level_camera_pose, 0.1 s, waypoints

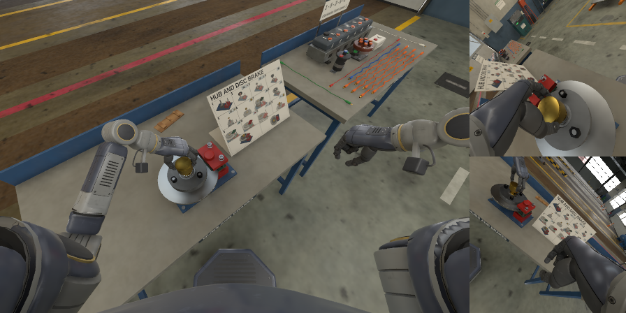R 309 447 278, -1 100 -1, -71 0 71, 7, tips 15 31 124, 15 63 125, 7 44 74, -10 40 66, -21 39 59. L -186 581 339, 1 100 -1, -93 0 -37, 52, tips 15 -13 124, 24 -80 125, 6 -80 125, -10 -43 56, -22 -41 51. Base. Head 0 57. Camera 756, 0 84 54, 100 0 0
R577612319499600499429500571007t500500500i500500500m500500500r500500500l500500500 L453645335501600499407500463052t500500500i500500500m500500500r500500500l500500500 B500500500 E500500

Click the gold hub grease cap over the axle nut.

R577612320500600500428500570008 L454648335501600499407501463037t503463490i497519497m500519495 E498498
